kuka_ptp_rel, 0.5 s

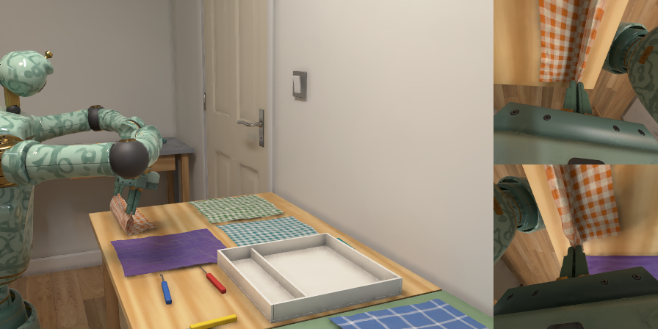R joints 112 36 -93 112 -109 113 -52, 437 -128 74, -27 0 -96, 96 2 -27, 2. L joints 113 29 -94 109 -105 109 -45, 433 87 74, -28 0 -96, -96 -1 28, 2. Torso joints 166. Base. Camera 199 -1601 521, 37 90 -21, 92 -38 -1

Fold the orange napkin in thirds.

R: PTP_REL {A1 -1.16, A2 -5.77, A3 -4.77, A4 -17.12, A5 5.84, A6 6.35, A7 -14.96}
R: GRIP(4.5)
L: PTP_REL {A1 -2.02, A2 -4.41, A3 -3.84, A4 -15.76, A5 6.23, A6 6.10, A7 -14.87}
L: GRIP(4.4)
